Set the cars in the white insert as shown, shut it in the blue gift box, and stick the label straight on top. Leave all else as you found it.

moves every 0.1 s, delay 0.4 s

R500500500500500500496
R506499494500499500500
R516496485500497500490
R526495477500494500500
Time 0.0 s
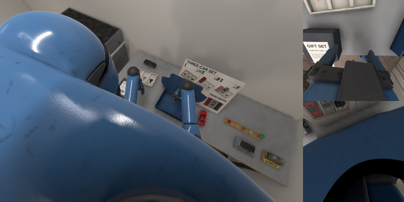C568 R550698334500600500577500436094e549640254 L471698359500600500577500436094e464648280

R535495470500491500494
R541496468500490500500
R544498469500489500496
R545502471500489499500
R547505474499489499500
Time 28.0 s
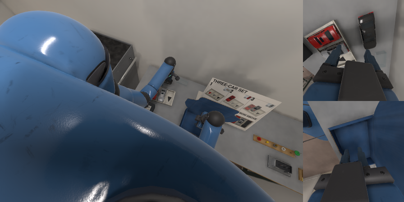C568 R575683290505599513548486587028e546648211 L529701382499600499575501566074e484641313

hold
L500499500
hold
L500502500
L500514500500501499500
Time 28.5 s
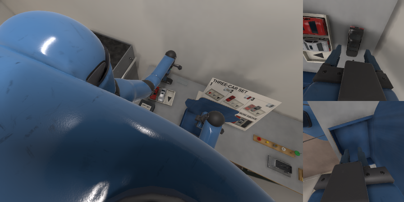C568 R575684290505599513548486587028e546648211 L531702395499600500543500590074e491633327

L501526500
L501529499
L501525499
L500514499
hold
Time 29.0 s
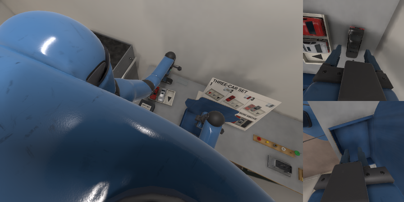C568 R575683291505599513548486587028e546648211 L531707395500600500543500590074e491633327

L500500500
L500500500500500500467
hold
hold
hold
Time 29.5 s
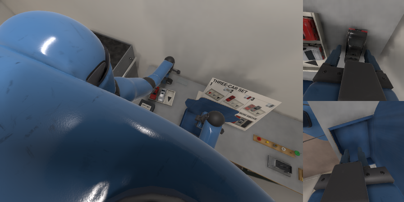C568 R575683290505599513548486587028e546648211 L532715395500600500543500590074e492631330

hold
hold
hold
hold
hold
hold
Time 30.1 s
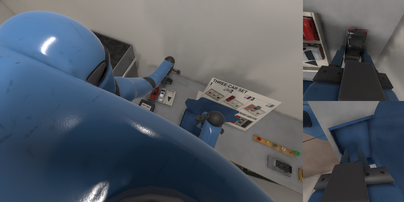C568 R575683290505599513548486587028e546648211 L532715395500600500543500590051e492631330

L500482500
L500465499500502500500
L501455492500510500500
L503455482500519500500
L505466470500528500500
L506481460499535501500
L506494456499538501500
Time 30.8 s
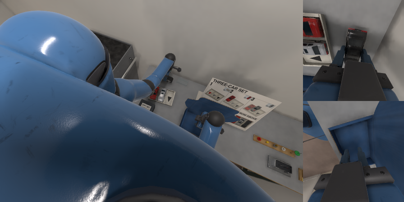C568 R575683290505599513548486587028e546648211 L532706394500600500546499589051e491633327

L507501455499539500500
L506506455500538500500
L506509456500538500500
L506513458499537500500
L505515463499535500500
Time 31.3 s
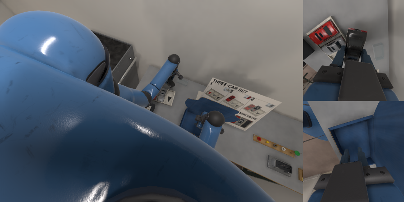C568 R575683291505599513548486587028e546648211 L534694376500600500588500547051e487640314

L503514473500528500500
L502512483500520500500
L501507492500511500500
hold
hold
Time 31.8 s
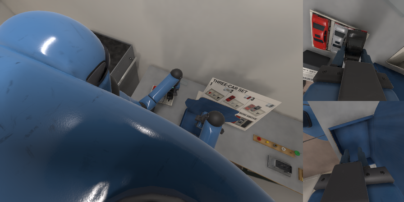C568 R575683291505599513548486587028e546648211 L537700354500600500598500480051e480646299

L500508500
L501517500
L500519500
L500516500
L500515499
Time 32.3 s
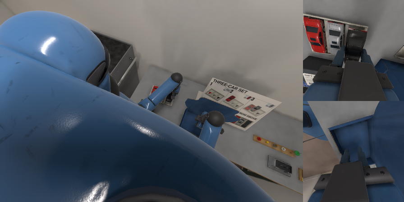C568 R575683290505599513548486587028e546648211 L538703351500600500594500467051e479646296

L500513500500500500510
L500507500500500500509
L500502500
hold
hold
